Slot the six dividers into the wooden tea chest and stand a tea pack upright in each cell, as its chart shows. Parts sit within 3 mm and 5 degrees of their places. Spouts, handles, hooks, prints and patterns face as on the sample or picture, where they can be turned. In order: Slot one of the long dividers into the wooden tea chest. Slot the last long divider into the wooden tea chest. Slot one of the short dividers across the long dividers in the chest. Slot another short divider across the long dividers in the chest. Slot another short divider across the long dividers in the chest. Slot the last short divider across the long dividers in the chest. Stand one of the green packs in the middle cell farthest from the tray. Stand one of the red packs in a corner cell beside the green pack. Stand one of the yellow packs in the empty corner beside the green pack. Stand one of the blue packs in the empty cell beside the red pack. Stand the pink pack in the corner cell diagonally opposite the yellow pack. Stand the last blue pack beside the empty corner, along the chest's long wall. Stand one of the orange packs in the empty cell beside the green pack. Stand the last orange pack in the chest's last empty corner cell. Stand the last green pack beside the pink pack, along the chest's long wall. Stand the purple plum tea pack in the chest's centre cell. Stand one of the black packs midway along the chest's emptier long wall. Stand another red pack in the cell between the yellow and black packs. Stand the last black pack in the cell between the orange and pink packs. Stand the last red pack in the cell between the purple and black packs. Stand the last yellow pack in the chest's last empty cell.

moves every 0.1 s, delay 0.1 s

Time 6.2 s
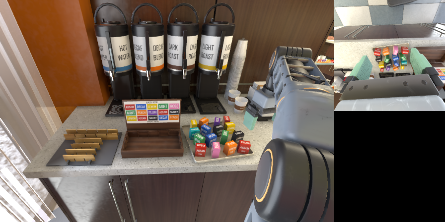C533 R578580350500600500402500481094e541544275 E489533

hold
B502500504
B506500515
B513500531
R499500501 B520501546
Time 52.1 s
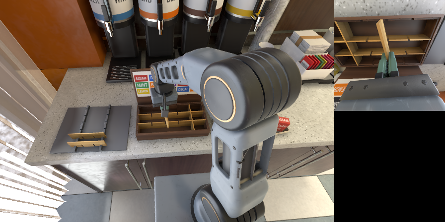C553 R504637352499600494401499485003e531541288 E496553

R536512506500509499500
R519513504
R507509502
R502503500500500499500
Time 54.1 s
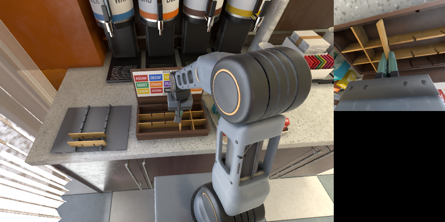C553 R514645354501600501400501494003e532541291 E496553

hold
hold
R499500500
R499494500494499500500
R499494500
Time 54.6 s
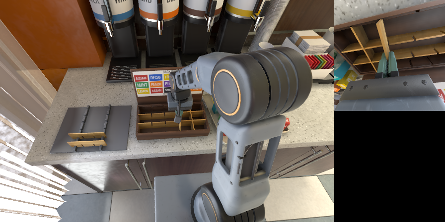C553 R514644353501600498400501494003e533541290 E496553

R500497500498500500500
R500504500
R500507501
R500507501501500500500
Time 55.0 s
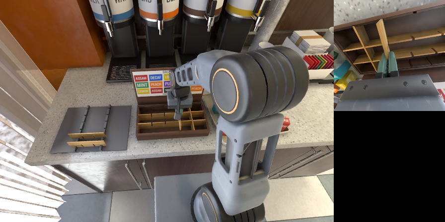C553 R514645353501600495400501493003e532542292 E496553

R500505501502500500500
R500504500502500500500
R500504500
hold
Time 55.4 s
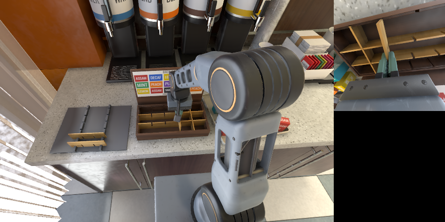C553 R514646353501600497400501493003e532542292 E496553

hold
hold
R499503500502500501500
R499506500503500501500
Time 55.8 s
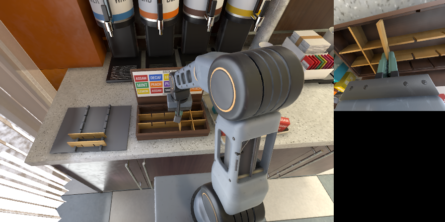C553 R514647353501600498400501493003e532542292 E496553

R499508500
R500509500501500500500
R500509500
R500508500
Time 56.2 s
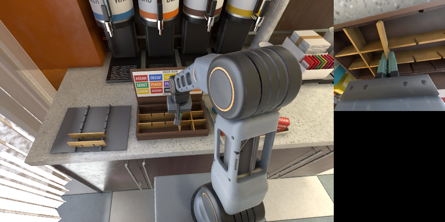C553 R514650353500600500400500493003e532543293 E496553

hold
hold
hold
R500506500
R500510500
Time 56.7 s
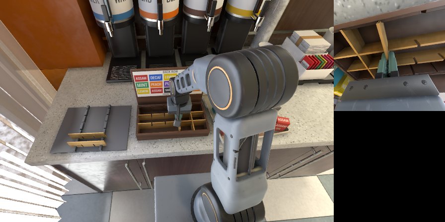C553 R514652353500600500400500493003e531543294 E496553

R500512500
R500511500
R500508500
hold
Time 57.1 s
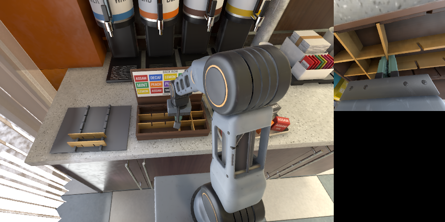C553 R514655353500600500400500493003e531544297 E496553

hold
hold
R500504500500500500511
hold
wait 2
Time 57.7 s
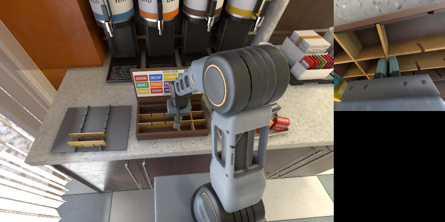C553 R514656353500600500400500493014e531544297 E496553

hold
hold
R500495501
R500488500
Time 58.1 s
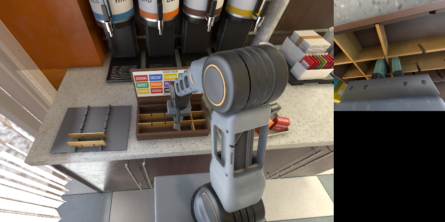C553 R514656353500600500400500493014e531544297 E496553

R498479500500500500506
R494471499500499500500
R481471496500492500500
R463476491500482500500
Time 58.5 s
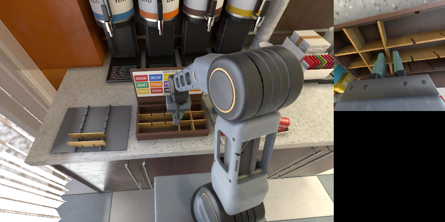C553 R511645352500600500401500489020e531541290 E496553

R446485488500471500500
R437493486500462500500
R434499485499456501500
R433501485499454501500
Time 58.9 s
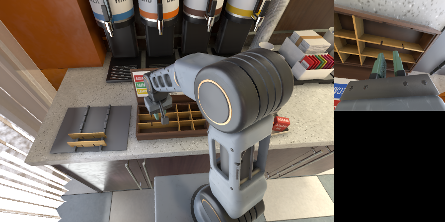C553 R486641347500600500418500442020e524542289 E496553

R432501485500453501500
R432500485500453501500
R433500485500455501500
R432501485500458501500
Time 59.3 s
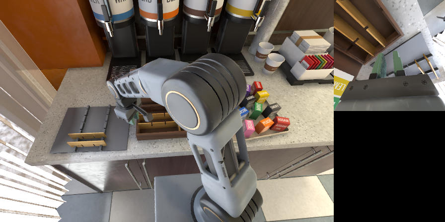C553 R459641341500600500471500404020e511547290 E496553

R431501485500466501500
R432501485499480501500
R436503486499491501500
R440507486
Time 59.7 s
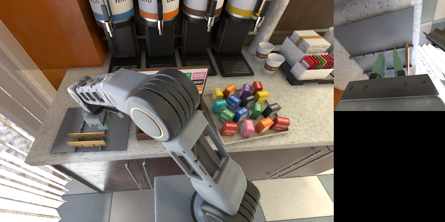C553 R428642334500600499505499400020e496557292 E496553

R454511490
R472513494
R487511498
R496506500
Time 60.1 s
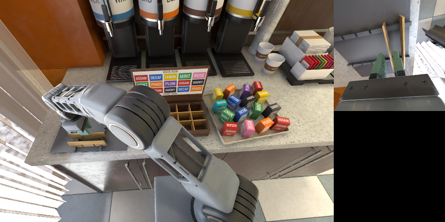C553 R417646331499600499504499400020e487565293 E496553

hold
hold
hold
R498504500
R496509500501500499500
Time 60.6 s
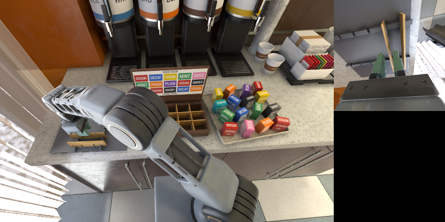C553 R417647331499600499504499400020e487566293 E496553

R495515500
R496518500500501500480
R498517500
R499513500500500500500
